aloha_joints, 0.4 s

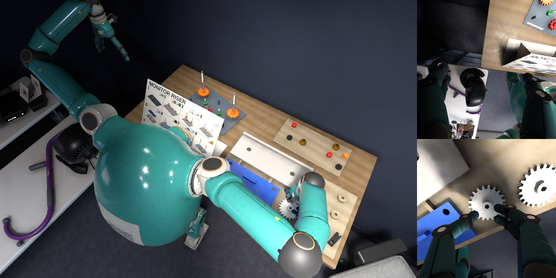R joints 85 139 -104 130 -83 59 -52, 185 -519 912, 1 0 -100, -55 -84 -1, 27, tips 0 -22 145, 12 21 146, -12 21 147. L joints 149 104 -102 104 -61 115 -58, 332 410 1216, -1 -1 -100, 0 -100 1, 126, tips 0 75 145, 12 -74 147, -12 -74 147. Torso joints 465. Base. Camera -222 -386 1876, 46 28 -84, 48 -88 -3
[2.592, 1.822, -1.777, 1.810, -1.063, 2.008, -1.015, 1.00, 0.000, 0.075, 0.145, 0.012, -0.074, 0.147, -0.012, -0.074, 0.147, 1.482, 2.421, -1.817, 2.270, -1.451, 1.029, -0.905, 0.21, 0.000, -0.022, 0.145, 0.012, 0.021, 0.146, -0.012, 0.021, 0.147, 0.465, 0.000, 0.000, 0.000]

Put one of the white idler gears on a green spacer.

[2.595, 1.823, -1.775, 1.810, -1.062, 2.012, -1.014, 1.00, 0.000, 0.075, 0.145, 0.012, -0.074, 0.147, -0.012, -0.074, 0.147, 1.477, 2.359, -1.919, 2.253, -1.526, 0.928, -0.865, 0.21, 0.000, -0.022, 0.146, 0.012, 0.021, 0.146, -0.012, 0.021, 0.147, 0.464, 0.000, 0.000, 0.000]
